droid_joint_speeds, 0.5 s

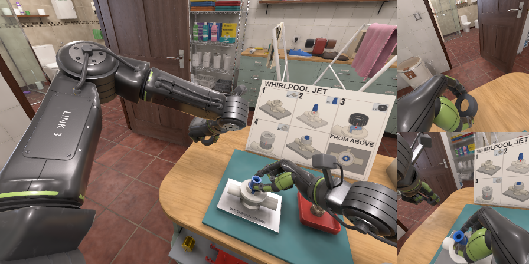R joints 75 36 -78 115 -124 43 -89, 449 71 115, -17 74 -64, 97 24 1, 10, tips 16 28 124, 15 62 125, 7 45 63, -10 43 56, -22 42 51. L joints 123 34 -126 105 75 -96 162, 534 276 133, 42 5 -91, 2 -100 -5, 42, tips 15 -18 124, 24 -75 126, 6 -75 126, -10 -43 56, -22 -42 51. Torso joints 350. Base. Camera 99 46 488, 71 43 -56, 52 -85 0

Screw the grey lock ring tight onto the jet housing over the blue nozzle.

[0.00, 0.00, 0.00, 0.00, -0.01, -0.01, 0.00, 0.85, -0.001, -0.036, 0.008, -0.007, 0.036, 0.010, 0.000, 0.000, 0.000, 0.000, 0.000, 0.000, 0.000, 0.000, 0.000, 0.00, 0.00, 0.00, 0.00, 0.00, 0.00, 0.00, 0.71, 0.000, 0.000, 0.000, 0.000, 0.000, 0.000, 0.000, 0.000, 0.000, 0.000, 0.000, 0.000, 0.000, 0.000, 0.000, 0.000, 0.000, 0.000, 0.000]
